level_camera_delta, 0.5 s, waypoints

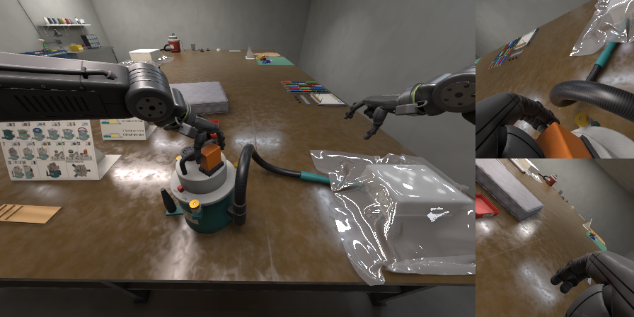R 344 221 408, -5 97 26, -19 -26 95, 72, tips 13 -3 104, 20 81 105, 5 81 105, -9 34 56, -18 33 50. L -74 262 335, 0 100 0, -62 0 -78, 66, tips 12 1 105, 20 -79 106, 5 -78 105, -9 -34 55, -18 -33 50. Base. Head 0 40. Camera 574, 0 65 76, 100 0 0

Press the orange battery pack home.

R500500500500500500501i500500500m500500500r500500499l500500499 L500500500500500500482t500492499i500509500m500510500r500500499l500500500 B500500500
